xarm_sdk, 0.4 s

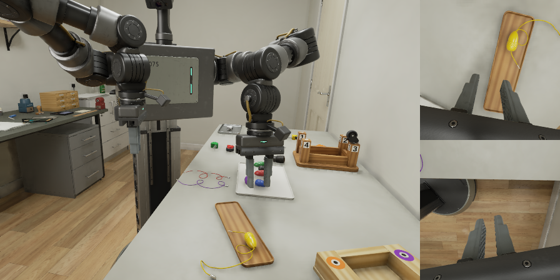R 376 -181 189, 0 0 -100, 92 -39 0, 15. L 578 85 128, 15 -4 -99, -25 -97 0, 33. Base. Camera 1057 -294 406, -86 43 -28, 44 90 3
right.set_servo_cartesian([376.0, -180.5, 188.9, -179.8, -0.1, 67.1])
right.set_gripper_position(116)
left.set_servo_cartesian([578.0, 85.2, 128.3, 180.0, -8.8, -14.3])
left.set_gripper_position(258)
base.move(0.0, 0.0, 0.0)

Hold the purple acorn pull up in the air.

right.set_servo_cartesian([376.0, -180.6, 189.1, -179.9, 0.0, 67.1])
left.set_servo_cartesian([526.1, 144.6, 166.1, 179.9, -8.3, -14.3])
